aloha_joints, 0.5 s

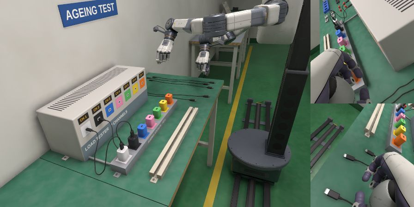R joints 51 -1 -73 85 64 -66 -12, 391 212 101, -12 0 -99, 1 100 0, 10, tips 18 29 107, 18 65 108, 6 43 74, -10 40 66, -21 39 59. L joints 86 49 -93 86 54 -101 127, 612 403 213, 13 0 -99, 0 -100 0, 10, tips 17 -29 106, 18 -65 107, 6 -43 75, -10 -41 66, -21 -39 60. Torso joints 756. Base. Camera 103 1477 608, 41 -77 -49, -90 -43 -7
[1.501, 0.862, -1.619, 1.496, 0.945, -1.768, 2.224, 0.10, 0.017, -0.029, 0.106, 0.018, -0.065, 0.107, 0.006, -0.043, 0.075, -0.010, -0.041, 0.066, -0.021, -0.039, 0.060, 0.893, -0.020, -1.278, 1.484, 1.110, -1.144, -0.218, 0.10, 0.018, 0.029, 0.107, 0.018, 0.065, 0.108, 0.006, 0.043, 0.074, -0.010, 0.040, 0.066, -0.021, 0.039, 0.059, 0.756, 0.000, 0.000, 0.000]

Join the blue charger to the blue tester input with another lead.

[1.501, 0.862, -1.619, 1.496, 0.945, -1.767, 2.224, 0.10, 0.017, -0.029, 0.106, 0.018, -0.065, 0.107, 0.006, -0.044, 0.074, -0.010, -0.041, 0.066, -0.021, -0.039, 0.059, 0.862, -0.012, -1.295, 1.467, 1.094, -1.112, -0.242, 0.11, 0.018, 0.029, 0.107, 0.018, 0.065, 0.108, 0.006, 0.044, 0.074, -0.010, 0.040, 0.065, -0.021, 0.039, 0.059, 0.756, 0.000, 0.000, 0.000]
